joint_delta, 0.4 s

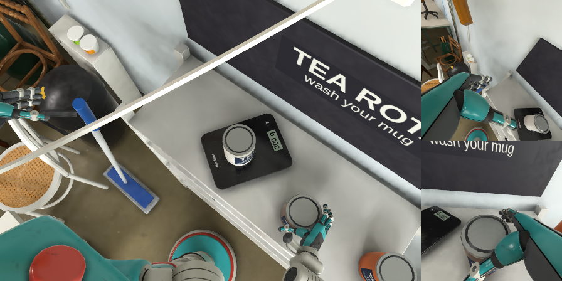R joints -46 3 61 127 -120 45 -142, 140 -371 109, 68 24 -69, 33 -94 0, 63, tips 10 -25 70, 13 88 70, 2 88 71, -9 88 68, -21 83 54. L joints -18 135 52 113 116 -49 119, 326 60 429, 21 -81 -55, -80 -47 38, 63, tips 10 8 81, 14 -69 82, 3 -70 83, -8 -70 80, -19 -69 68. Torso joints 729. Camera 90 -221 839, 33 5 -94, -9 -99 -8

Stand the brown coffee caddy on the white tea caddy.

R522495475493465495504500t500500500i500500501m500500500r500500500l500500500
